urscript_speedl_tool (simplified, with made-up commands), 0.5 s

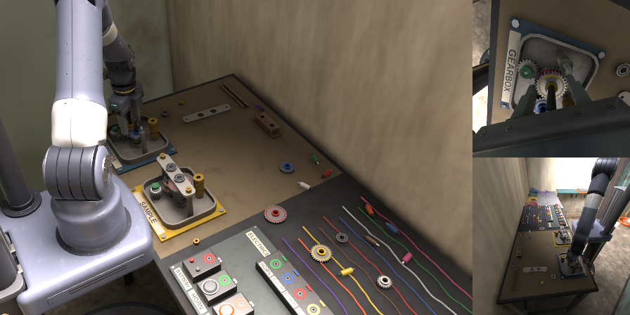R -304 878 1130, 0 100 0, 38 0 92, 55. Base. Camera 939, 1 67 75, 100 -1 0

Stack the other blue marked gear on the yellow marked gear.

speedl(in_tool([0.000, 0.002, -0.098, 0.00, 0.00, 0.00]), a=5)
rq_move(127)
set_base([0.000, 0.000, 0.000])
